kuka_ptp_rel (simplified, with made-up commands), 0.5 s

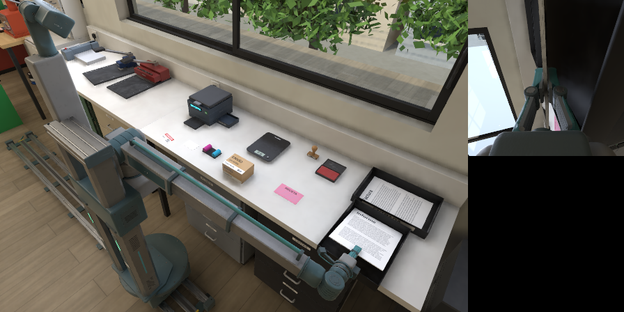R joints 85 82 267 269 77 -81 -6, 361 -991 70, 97 -4 -24, -24 1 -97, 3. Torso joints 672. Base. Camera -417 -1047 1101, 57 49 -66, 65 -76 -1

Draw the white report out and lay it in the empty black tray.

PTP_REL {A1 -0.10, A2 0.17, A3 0.0, A4 0.0, A5 -1.11, A6 0.16, A7 0.42}
GRIP(16.0)
